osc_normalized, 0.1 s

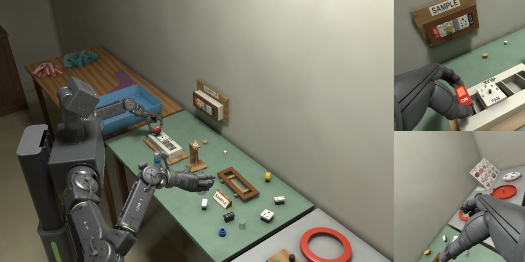R 494 -212 406, 58 72 -37, 75 -65 -9, 81, tips 13 -10 103, 18 89 104, 3 90 105, -11 90 102, -24 88 86. L 351 586 97, 24 -32 -92, -89 -46 -7, 40, tips 12 -13 104, 20 -65 105, 6 -65 105, -8 -36 47, -18 -35 42. Base. Camera 365 -1383 1378, 9 83 -56, 99 -13 -4

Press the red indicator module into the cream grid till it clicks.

[0.000, 0.000, 0.000, 0.000, 0.000, 0.000, -1.00, 0.000, 0.000, 0.000, 0.000, 0.000, 0.000, 0.000, 0.000, 0.000, 0.000, 0.000, 0.000, 0.000, 0.000, 0.000, 0.000, 0.000, -0.025, 0.000, 0.000, 0.000, 0.38, 0.000, 0.000, 0.000, 0.000, 0.000, 0.000, 0.000, 0.000, 0.000, 0.000, 0.000, 0.000, 0.000, 0.000, 0.000, 0.000, 0.000, 0.000]
